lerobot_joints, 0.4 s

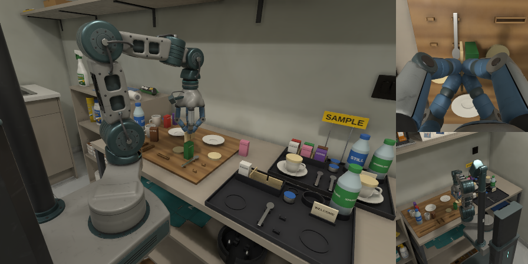R joints -48 65 -14 119 -1 74 -60, 421 54 1020, 0 0 -100, 71 71 1, 6, tips 0 -13 157, 12 0 157, 0 13 156, -13 0 156. Torso joints 548. Base. Camera -156 -414 1319, 74 55 -39, 60 -80 3
{"j1.pos": -48.2, "j2.pos": 64.5, "j3.pos": -13.5, "j4.pos": 119.0, "j5.pos": -1.2, "j6.pos": 74.4, "j7.pos": -60.1, "grip.pos": 4, "thumb_x.pos": 0.0, "thumb_y.pos": -12.9, "thumb_z.pos": 156.8, "index_x.pos": 12.4, "index_y.pos": 0.0, "index_z.pos": 156.7, "middle_x.pos": 0.0, "middle_y.pos": 12.6, "middle_z.pos": 156.4, "ring_x.pos": -12.8, "ring_y.pos": 0.0, "ring_z.pos": 156.3, "t1.pos": 548.4, "forward.pos": 0.0, "left.pos": 0.0, "turn_left.pos": 0.0}

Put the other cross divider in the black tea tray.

{"j1.pos": -36.2, "j2.pos": 67.0, "j3.pos": -8.4, "j4.pos": 113.0, "j5.pos": 0.0, "j6.pos": 75.2, "j7.pos": -75.6, "grip.pos": 0, "thumb_x.pos": 0.0, "thumb_y.pos": -4.5, "thumb_z.pos": 152.6, "index_x.pos": -0.3, "index_y.pos": 0.0, "index_z.pos": 149.7, "middle_x.pos": 0.0, "middle_y.pos": 1.2, "middle_z.pos": 149.8, "ring_x.pos": -1.3, "ring_y.pos": 0.0, "ring_z.pos": 149.8, "t1.pos": 548.2, "forward.pos": 0.0, "left.pos": 0.0, "turn_left.pos": 0.0}
